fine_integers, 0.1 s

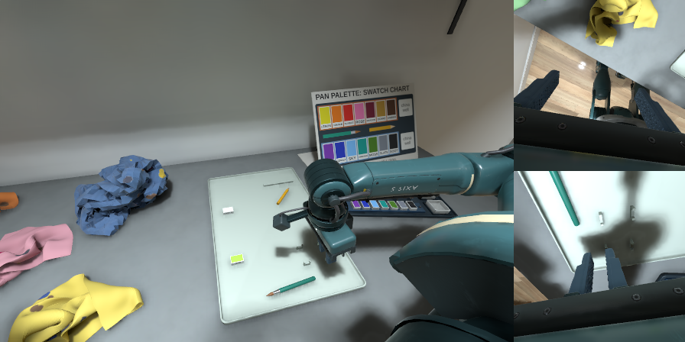R 273 -317 57, -5 -21 -98, 97 -24 0, 19. L 283 210 284, 0 0 -100, 0 -100 0, 110. Base. Head -30 36. Camera 105 -44 479, 70 -40 -59, -50 -87 0
27256,-31710,5663,23574,18501,-2596,1876,28335,20971,28371,-31411,-23,-30,11000,0,0,0,-5230,6290

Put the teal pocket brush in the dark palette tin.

27217,-25527,5653,22944,18834,-2965,1876,28345,20998,28319,-31421,-28,-16,11000,0,0,-1,-5227,6290
